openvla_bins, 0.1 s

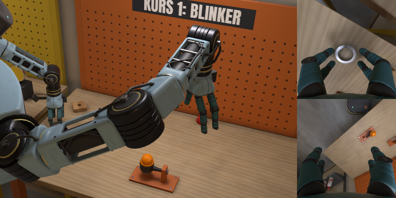R 128 41 1111, -2 84 54, -50 -48 72, 112, tips 19 -66 131, 19 66 131, -19 66 131, -19 -66 131. L -392 89 1742, -3 84 55, -9 -55 83, 59, tips 19 38 131, 19 -37 131, -19 -37 131, -19 37 131. Base. Camera 1067, 2 -84 -55

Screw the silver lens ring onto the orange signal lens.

128 128 128 128 128 128 255 128 128 128 128 128 128 128 128 128 128 128 128 128 132 130 128 128 128 134 128 128 128 128 128 128 128 128 128 128 128 128 128 128 128
